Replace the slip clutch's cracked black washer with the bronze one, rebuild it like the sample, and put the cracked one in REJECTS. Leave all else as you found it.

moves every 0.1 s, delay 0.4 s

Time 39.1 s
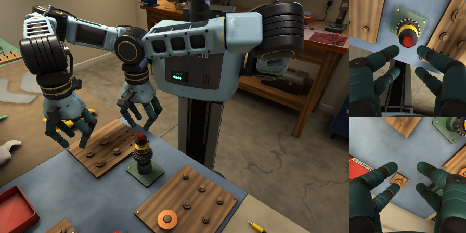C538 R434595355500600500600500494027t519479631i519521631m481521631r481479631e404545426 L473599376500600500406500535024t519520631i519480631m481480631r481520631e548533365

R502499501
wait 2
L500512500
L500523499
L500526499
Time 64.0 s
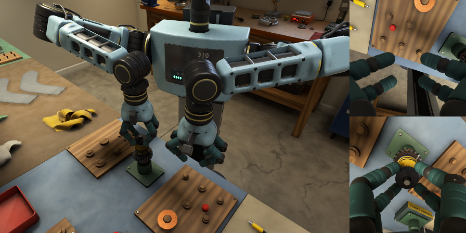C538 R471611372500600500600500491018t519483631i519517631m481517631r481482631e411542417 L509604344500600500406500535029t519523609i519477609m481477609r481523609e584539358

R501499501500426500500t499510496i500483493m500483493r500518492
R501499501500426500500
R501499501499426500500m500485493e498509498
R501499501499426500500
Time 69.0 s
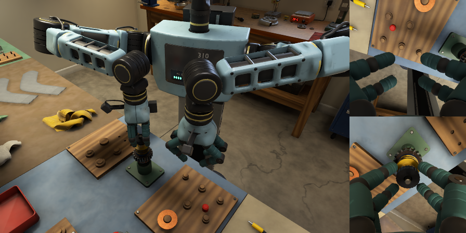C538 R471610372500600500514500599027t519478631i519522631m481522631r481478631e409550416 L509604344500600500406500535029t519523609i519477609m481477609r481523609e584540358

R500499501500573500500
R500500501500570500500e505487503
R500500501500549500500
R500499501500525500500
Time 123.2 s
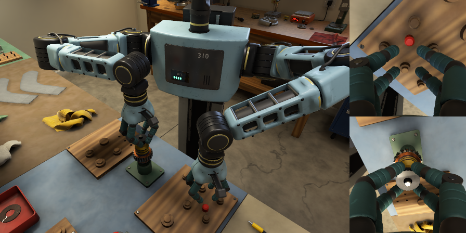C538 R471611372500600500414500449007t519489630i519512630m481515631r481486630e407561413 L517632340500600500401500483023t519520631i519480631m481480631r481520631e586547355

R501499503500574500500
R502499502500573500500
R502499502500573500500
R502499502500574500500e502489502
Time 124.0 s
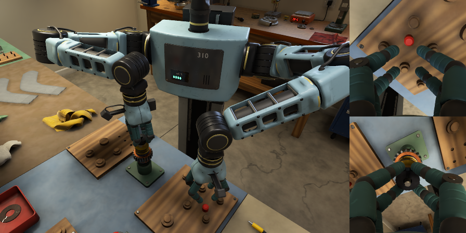C538 R471611372500600500480500598007t519489630i519512630m481515630r481486630e407556414 L517632340501600500401501483023t519520631i519480631m481480631r481520631e586547355

R502499501500574500500
R502499501501573500500e504488501
R501499501500569500500
R501499501500549500500
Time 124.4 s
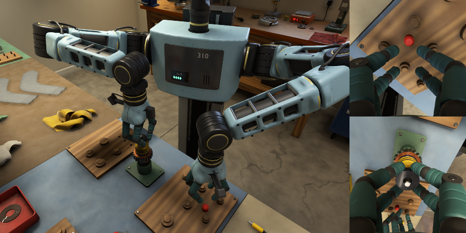C538 R471611372500600500564500577007t519489630i519512630m481515630r481486630e408553415 L517632340501600500401501483023t519520631i519480631m481480631r481520631e586547355

hold
hold
R501499501500502500500
hold
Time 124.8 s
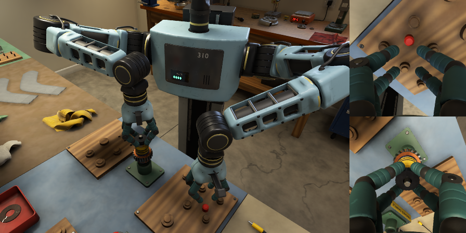C538 R471611372500600500599500513007t519489630i519512630m481514630r481486630e409549416 L517632340501600500401500483023t519520631i519480631m481480631r481520631e586547355

hold
R501498501500499500500i500486493
Rt499505498i500491496m500489495r500511496
R501499501500498500500t499496500i500502499m500499499r500501499
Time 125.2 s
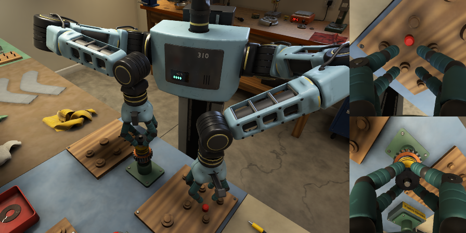C538 R471611372500600500600500500007t519489630i519512630m481514630r481486630e409549416 L517632340501600500401500483023t519520631i519480631m481480631r481520631e586547355

R501499501500495500500t499491501i500509501m500506501r500494501
R501499501500475500500t499490501i500510501m500507501r500493501
R500499501500453500500t499491502i500510502m500507501r500494501
R500499501500436500500t500496501i500504501m500504500
R500500501500430500500t500499500r500499500
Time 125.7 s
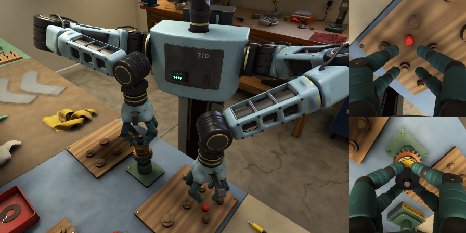C538 R471611372500600500600500501011t519486630i519513630m481515630r481484630e409549416 L517632340501600500401500483023t519520631i519480631m481480631r481520631e586547355

R500500501500427500500t500501500
R500500501500427500500e499507498
R500500502500426500500t500501500m500499500
R500499501499426500500
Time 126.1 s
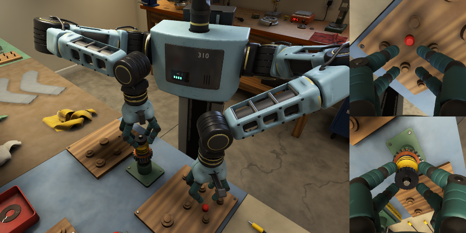C538 R471611372500600500584500555029t518477632i519522631m481522631r481478631e408552415 L517632340500600500401500483023t519520631i519480631m481480631r481520631e586547355

R500499501499426500500
R500500501500427500500
R500500501500427500500
R501500501500427500500e500506498
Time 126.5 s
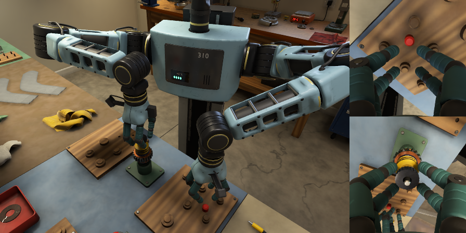C538 R471611372500600501521499598028t518478631i519522631m481522631r481478631e408554414 L517632340500600500401500483023t519520631i519480631m481480631r481520631e586547355

R500500501500426500500
R500499501500426500500
R500499501500426500500
R500500502500426500500
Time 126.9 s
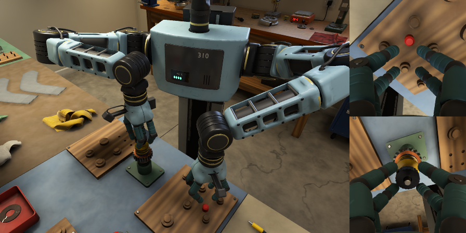C538 R471611372500600500429500570028t518478631i519522631m481521631r481478631e407558414 L517632340500600500401500483023t519520631i519480631m481480631r481520631e586547355

R501500501500426499500e499506499
R500500501500427500500
R500499501500427500500
R500499501500426500500
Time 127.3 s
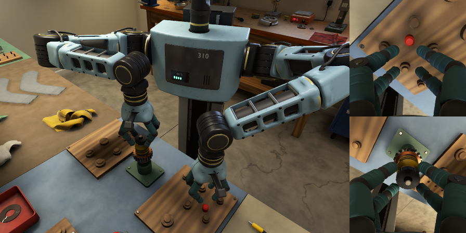C538 R471611372500600501401500488028t518478631i519522631m481521631r481478631e407561413 L517632340500600500401500483023t519520631i519480631m481480631r481520631e586547355

R500500501500426500500
R500500501500426500500e500505499
R500500501500427500500
R501500501500431500500
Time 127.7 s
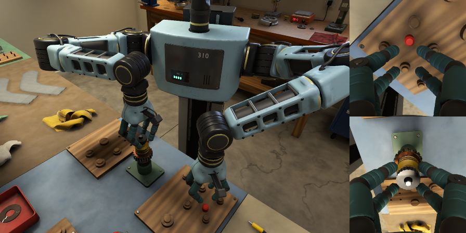C538 R471611372500600500447500415028t518478631i519522631m481521631r481478631e407563412 L517632340500600500401500483023t519520631i519480631m481480631r481520631e586547355

R501499501500451500500
hold
hold
R500500501500498500500
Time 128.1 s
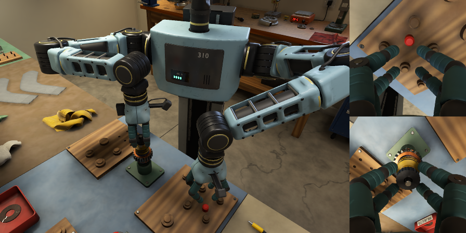C538 R471611372500600500533500406028t518478631i519522631m481521631r481478631e407565412 L517632340500600500401500483023t519520631i519480631m481480631r481520631e586547355

hold
hold
R500500501500501500500t500506500i500494500m500495500r500505500 L499512499
L498523498
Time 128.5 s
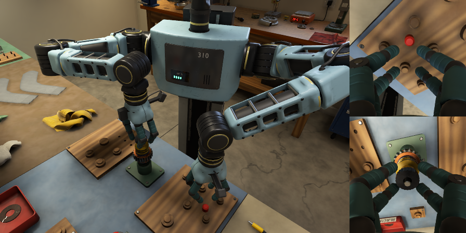C538 R471611372500600500561500421028t518478631i519522631m481521631r481478631e407566412 L517632340500600500401500483023t519520631i519480631m481480631r481520631e586547355

R500500501500502500500t500506500m500495500r500505500 L499526499
R500499501500506500500t500504500i500495500m500495500r500505500 L499521500
R500499502500525500500t500503498i500495498m500495498r500505498 L500512501
R501499502500547500500t500508496i500488495m500489495r500511495e501495500
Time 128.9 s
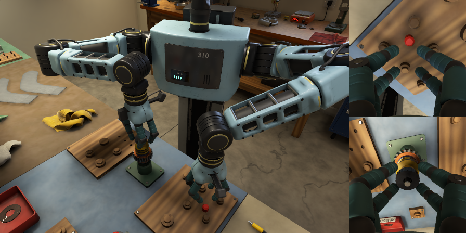C538 R471611372500600500561500421023t518481631i519520631m481519631r481480631e407566412 L517634340500600500401500483023t519520631i519480631m481480631r481520631e585548354

R501500501500563500500t500512494i500483492m500482492r500517492
R501499501500570500500i500483492m500481492
R500498501499573500500i500484493
R500498502500574500500e500491502
